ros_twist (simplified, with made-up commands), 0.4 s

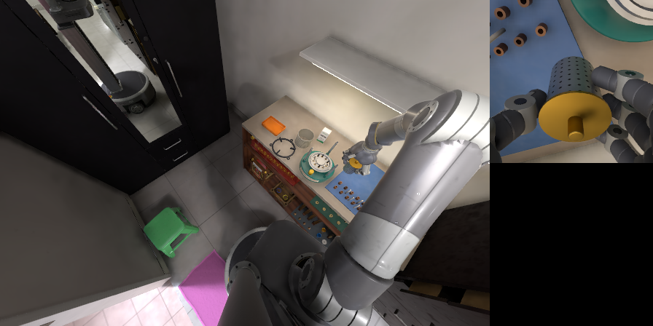R 672 13 135, 15 -14 -98, 64 77 -1, 52, tips 0 -36 176, 30 28 177, 0 40 179, -30 28 177. Base. Camera -10 198 905, 37 30 -88, 64 -77 0

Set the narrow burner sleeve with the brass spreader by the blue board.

twist: {linear: {x: 0.025, y: -0.078, z: -0.143}, angular: {x: 0.01, y: 0.00, z: 0.18}}
gripper: {position: 0.038}
thumb: {thumb_x: 0.000, thumb_y: 0.000, thumb_z: 0.000}
index: {index_x: 0.000, index_y: 0.000, index_z: 0.000}
middle: {middle_x: 0.000, middle_y: 0.000, middle_z: 0.000}
ring: {ring_x: 0.000, ring_y: 0.000, ring_z: 0.000}
cmd_vel: {linear: {x: 0.000, y: 0.000}, angular: {z: 0.000}}
